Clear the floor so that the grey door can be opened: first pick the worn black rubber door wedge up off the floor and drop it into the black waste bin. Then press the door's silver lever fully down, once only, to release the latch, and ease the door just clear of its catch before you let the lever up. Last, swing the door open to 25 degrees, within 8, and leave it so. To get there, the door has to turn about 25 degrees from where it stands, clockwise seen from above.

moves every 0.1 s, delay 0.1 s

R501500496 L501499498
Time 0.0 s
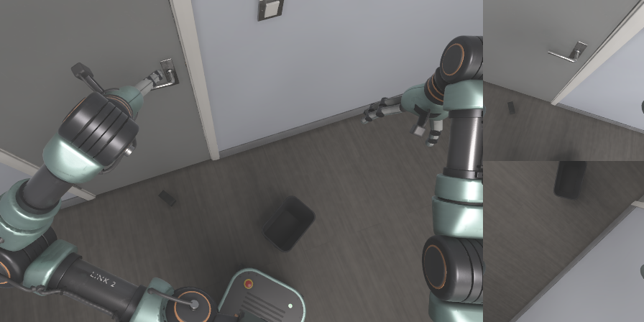C571 R587655319500600500411500545126t500425646i512574647m488574647e583623244 L442631326480573565584478550126t500575645i512426647m488426647e401637254

hold
L502502500499501499500
L505507503497502497500
L509513507495503495500
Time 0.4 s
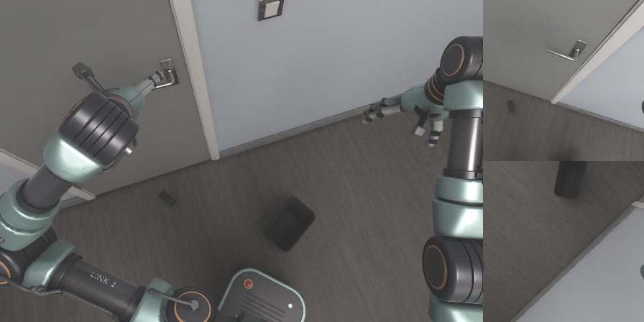C571 R587655319500600500411500545126t500425646i512574647m488574647e583623244 L443632326482574564584478549126t500575645i512426647m488426647e401637254

L512519510493503493500
R500499497 L516525511491504490500
L519530513488505487500e503505509
L521535514487504485500e503503507
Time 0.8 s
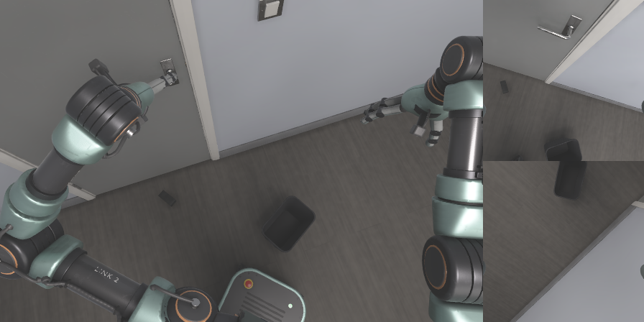C571 R587655319500600500411500545126t500425646i512574647m488574647e583623244 L448641331493582556584474548126t500575645i512426647m488426647e402639257

L522539514485503483500e503505507
L524543513485502480500e504512511
L524546513484500478500e504514510
L523549512482498476500e504516510
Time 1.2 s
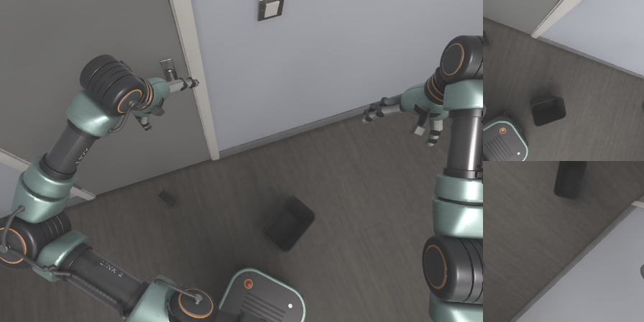C571 R587655319500600500411500545126t500425646i512574647m488574647e583623244 L458658337517591537578465552126t500575645i512426647m488426647e404641261

L520549511482495476500e503517508
L517550512482491475500e503519506
L513550512482487475500e503520504
L507551512482484475500e501522502
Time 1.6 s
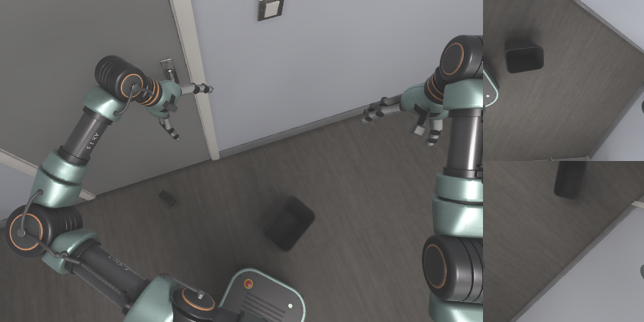C571 R587655320500600500411500545126t500425646i512574647m488574647e583623244 L467679342546587515558457569126t500575645i512426647m488426647e405648264

L500552513483481477500e500522501
L492554514483477478500e500523498
L483554513484475481500e499522496
L475555511485473484500e498522495
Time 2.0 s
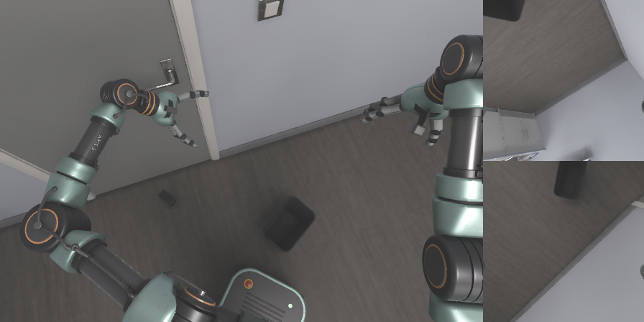C571 R587655320500600500411500545126t500425646i512574647m488574647e583623244 L467701349569572512522464591126t500575645i512426647m488426647e406657264

L467557509486471486500e497521493
L461554506487471489500e497519492
L455554502488471492500
L451552498489472494500
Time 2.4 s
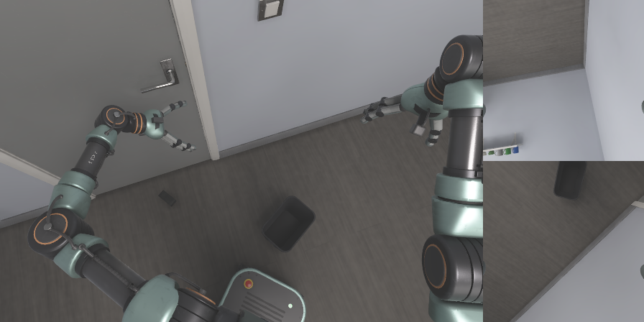C571 R587655320500600500411500545126t500425646i512574647m488574647e583623244 L452724354573562527478484596126t500575645i512426647m488426647e405664261

L449547494491474496500
L451542491492476498500
R501500496 L453537488493479500500
L458530487494482501500
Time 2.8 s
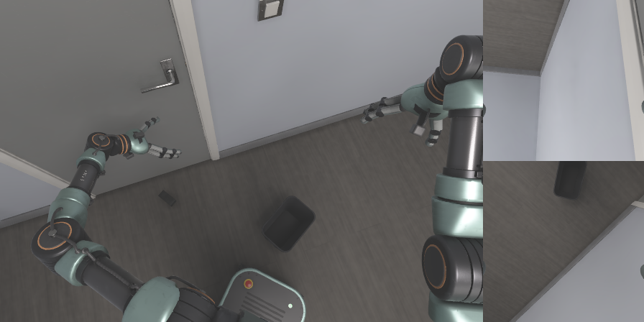C571 R587655319500600500411500545126t500425646i512574647m488574647e583623244 L431744353564563544445498583126t500575645i512426647m488426647e404670257

L463524487495484501500
L472517489497488501500
L481511491498492501500
L489505494499496501500
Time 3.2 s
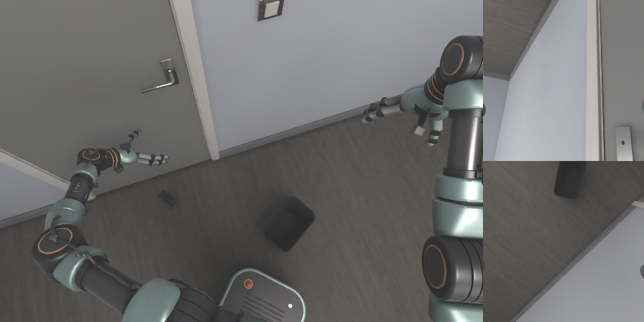C571 R587655319500600500411500545126t500425646i512574647m488574647e584623244 L417754349553567552429502571126t500575645i512426647m488426647e403672253

hold
hold
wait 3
L501498498500499500500
L501499499501498500500
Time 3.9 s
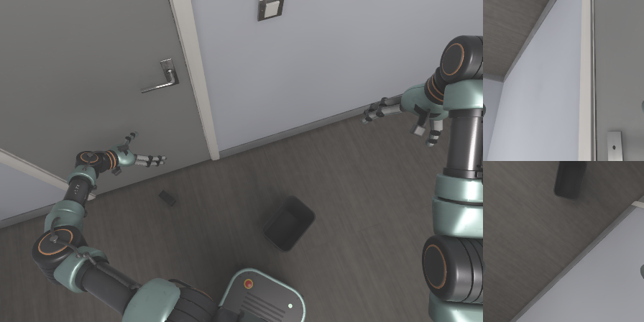C571 R587655319500600500411500545126t500425646i512574647m488574647e584623244 L415755349552567553428502569126t500575645i512426647m488426647e403672253

L500500501502497500500
L500501504503495500500
L499502507504492500500
L499503508505490500500
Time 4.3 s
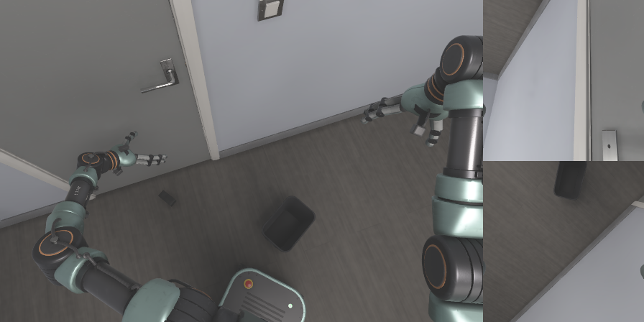C571 R587655319500600500411500545126t500425646i512574647m488574647e583623244 L415756350550566556425501566126t500575645i512426647m488426647e403673252

L498504510506488501500
L497505511506486501500
L495506510506484500500
L494507509506482500500
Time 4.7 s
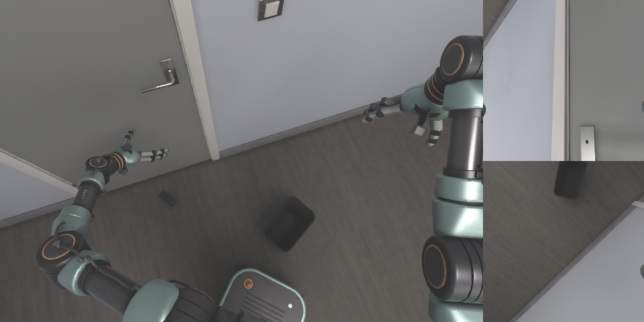C571 R587655319500600500411500545126t500425646i512574647m488574647e583623244 L414758355539562568415496553126t500575645i512426647m488426647e403677250

L492509507505480501500
L491509504504479501500
L490510501504478501500
L490511497503477500500
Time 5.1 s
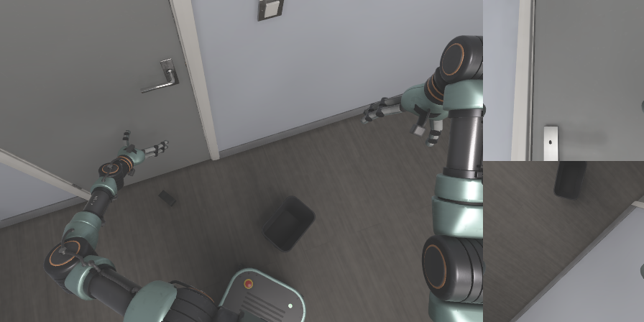C571 R587655319500600500411500545126t500425646i512574647m488574647e583623244 L410762360519557580404492528126t500575645i512426647m488426647e405683247

L489511493501475499500
L489510490500473497500
L490510487500473497500
L491509485500474496500
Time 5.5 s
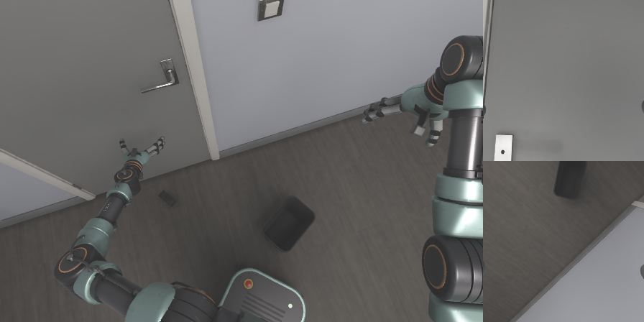C571 R587655319500600500411500545126t500425646i512574647m488574647e583623244 L405767359491555583400494493126t500575645i512426647m488426647e407690244

L492509482499474496500
L495509480498475496500
L498509478498477497500
L499508477498478497500
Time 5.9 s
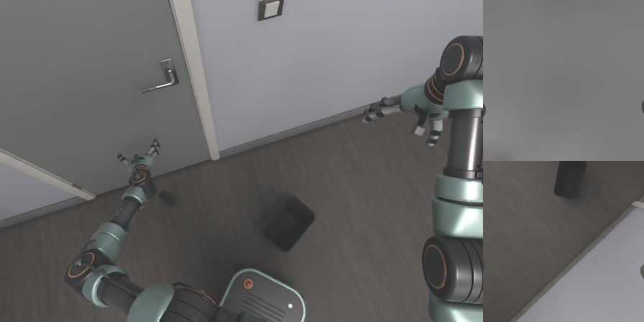C571 R587655319500600500411500545126t500425646i512574647m488574647e583623244 L401772352465557574409499459126t500575645i512426647m488426647e410696242

L501507477497480497500
L503506478497482498500
L503505480497485498500
L504504482498487498500
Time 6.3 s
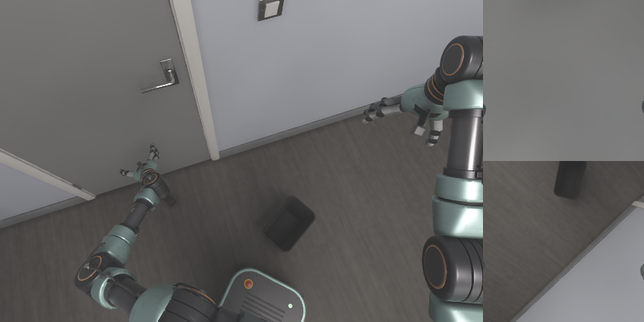C571 R587655319500600500411500545126t500425646i512574647m488574647e583623244 L400776343448562560424500435126t500575645i512426647m488426647e414701240

L504502484498489499500
L503501488499492499500
L502500492500494499500
L501499495
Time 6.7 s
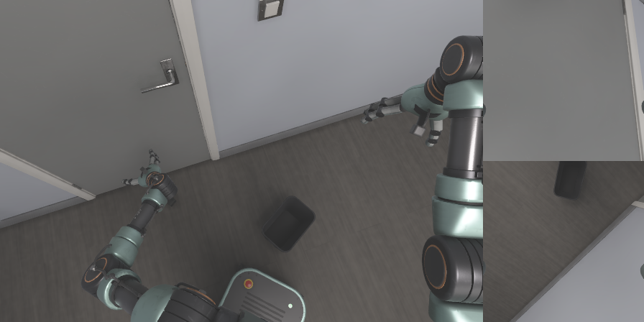C571 R587655319500600500411500545126t500425646i512574647m488574647e583623244 L402777337441564549436499424126t500575645i512426647m488426647e416704239

L501498497500498500500
hold
hold
hold
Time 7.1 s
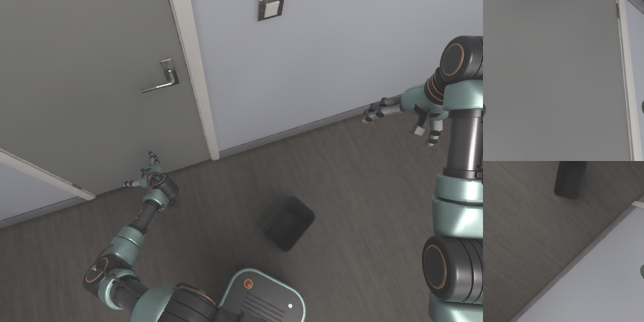C571 R587655319500600500411500545126t500425646i512574647m488574647e583623244 L402777335440564547438500421126t500575645i512426647m488426647e416704239

hold
hold
L500497498
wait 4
R501502497 L501500499
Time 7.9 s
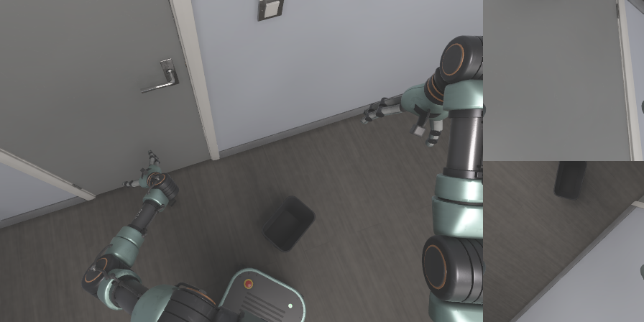C571 R587655319500600500411500545126t500425646i512574647m488574647e583623244 L402777335440565547438500421126t500575645i512426647m488426647e416704239

R501505496e500507500 L501504499e501507500
R501510496e500511500 L501508499e500511500
R500513496e500515500 L500512498e499515500
R500515497e500517500 L500514499e500517500
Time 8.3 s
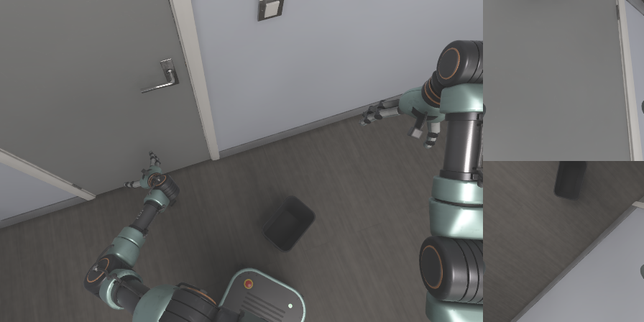C571 R587658319500600500411500545126t500425646i512574647m488574647e583625244 L402780335440564547438500421126t500575645i512426647m488426647e416706239

R500519497e500520500 L500519499e501521500
R501523496e500523500 L500522499e503524500
R501526496e500524500 L500525499e503526500
R501527496e500525501 L501525499e504527500
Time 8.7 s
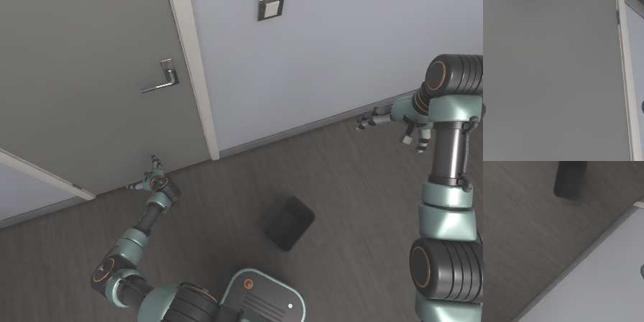C571 R587667319500600500411500545126t500425646i512574647m488574647e583633244 L402789335440564547438500421126t500575645i512426647m488426647e416714239

R500527496e500525501 L501526499e504528500
R500525496e500525501 L501524499e502526500
R500523496e500525501 L500523498e501525500
R501523496e500525501 L500522498e501524500
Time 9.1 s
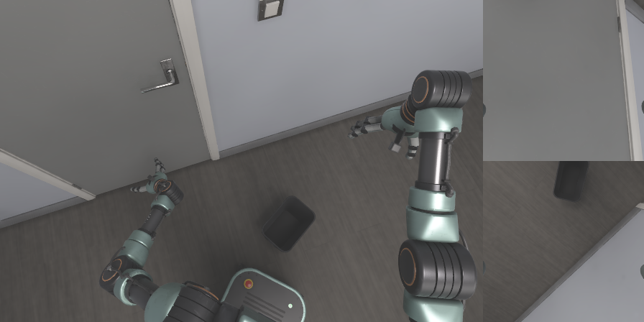C571 R587678320500600499411500545126t500425646i512574647m488574647e583643244 L402800335440564547438500421126t500575645i512426647m488426647e417725239

R501523496e500525501 L500521499e501524500
R501524496e500525501 L501522499e501524500
R500525496e500525501 L501523499e502525500
R500525496e500524500 L500524499e502525500
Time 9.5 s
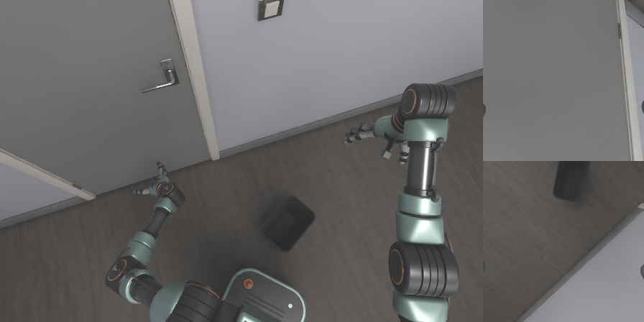C571 R587688319500600499411500545126t500425646i512574647m488574647e583653244 L402809335440564547438500421126t500575645i512426647m488426647e417735239

R500523496e500524500 L500522499e501524500
R501522496e500525501 L500521499e500523500
R501523496e500525501 L500522499e501524500
R501525496e500526501 L500524499e502526500
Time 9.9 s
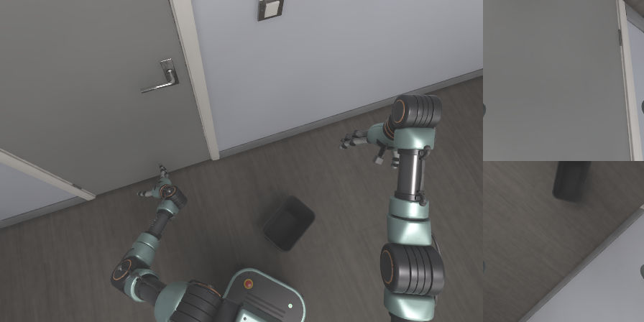C571 R587697319500600499411500545126t500425646i512574647m488574647e583663244 L402819335440564547438500421126t500575645i512426647m488426647e417745239

R500525497e500525500 L501523499e502525500
R500525497e500525501 L501523499e502525500
R500525496e500525501 L500523499e502525500
R501523496e500525501 L500523499e501524500
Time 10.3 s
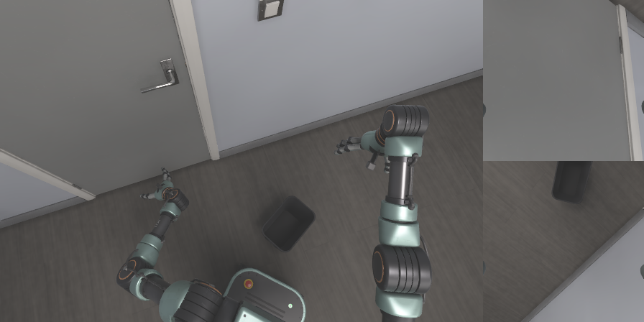C571 R587708320500600499411500545126t500425646i512574647m488574647e583673244 L402830335440565547438500421126t500575645i512426647m488426647e417755239

R501524496e500525501 L500523499e501525500
R501523496e500525501 L500522499e501525500
R500523496e500525501 L500521499e501524500
R500522497e500525501 L500521499e501524500
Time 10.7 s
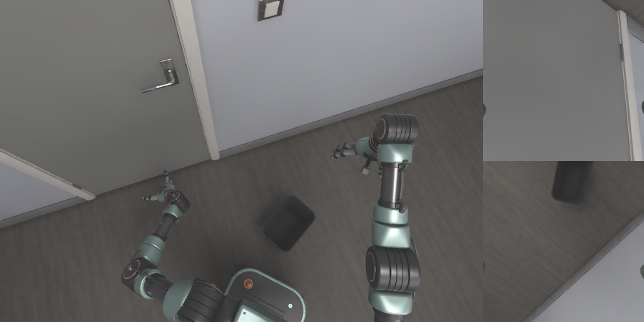C571 R587718319500600499411500545126t500425646i512574647m488574647e583683244 L402840335440564547438500421126t500575645i512426647m488426647e417765239

R500524497e500525501 L501522499e501524500
R501524497e500524500 L501523499e502525500
R501524496e500525500 L501524499e502525500
R500523496e500525501 L500522499e501524500
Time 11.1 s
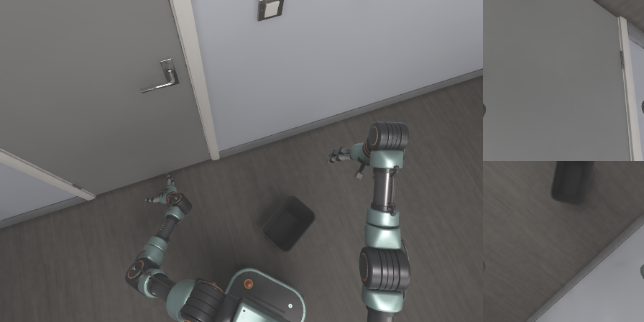C571 R587728319500600499411500545126t500425646i512574647m488574647e583693244 L402849335440564547438500421126t500575645i512426647m488426647e417775239

R500523497e500525501 L500522499e501524500
R500524497e500525501 L500522499e501524500
R501525497e500525501 L500524499e502526500
R501524497e500525501 L500523499e501525500
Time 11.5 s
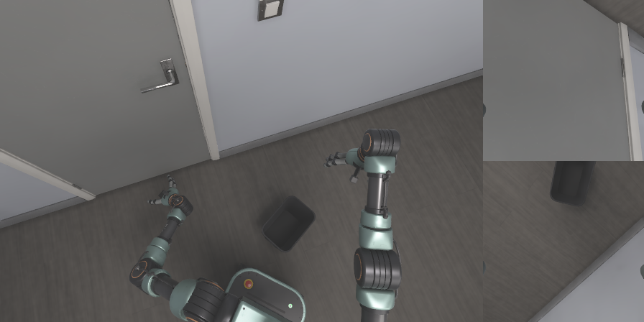C571 R587737319500600499411500545126t500425646i512574647m488574647e583703244 L402859335440564547438500421126t500575645i512426647m488426647e417785239

R501521497e500524500 L500520499e499523500
R500516497e500522500 L500515500e497519501
R500514496e500519500 L501513499e498516501
R500510497e500513500 L501509500e500512500
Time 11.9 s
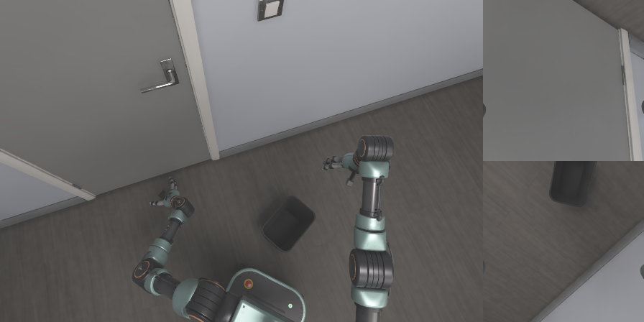C571 R587746319500600500411500545126t500425646i512574647m488574647e583712244 L402868335440564547438500421126t500575645i512426647m488426647e416794239

R501506498e500507500 L500505499e501507500
Le501503500
hold
hold
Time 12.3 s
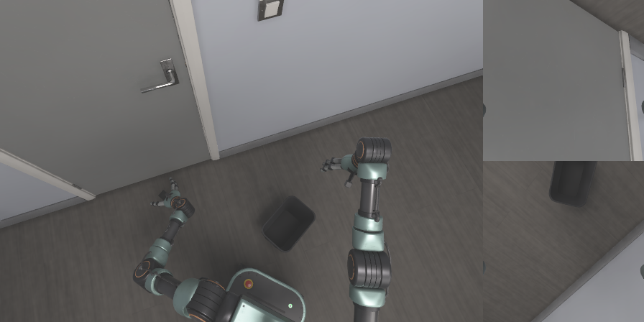C571 R587748319500600500411500545126t500425646i512574647m488574647e583716244 L402870335440564547438500421126t500575645i512426647m488426647e416797239

R500501498 L500500500
R500503497e500504500 L500502500e501505500
R500507497e500508500 L500506499e500508500
R500510497e500512500 L500510499e500512500
R500513498e500515500 L500512500e501515500
